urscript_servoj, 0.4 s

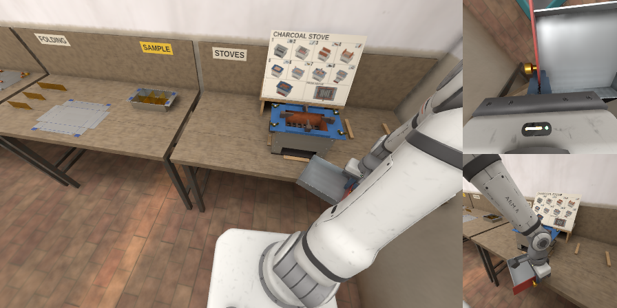R joints 41 19 129 -1 32 -7, 359 -261 70, 0 -1 -100, 55 83 -1, 3. Torso joints 469. Base. Camera -1 157 674, 62 6 -78, 10 -100 0
servoj([0.7145, 0.3313, 2.2435, -0.0093, 0.5645, -0.1205])
rq_move(249)
set_torso([0.469])
set_base([0.000, 0.000, 0.0000])

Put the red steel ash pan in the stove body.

servoj([0.5451, 0.2473, 2.4580, 0.0053, 0.4424, 0.6983])
rq_move(255)
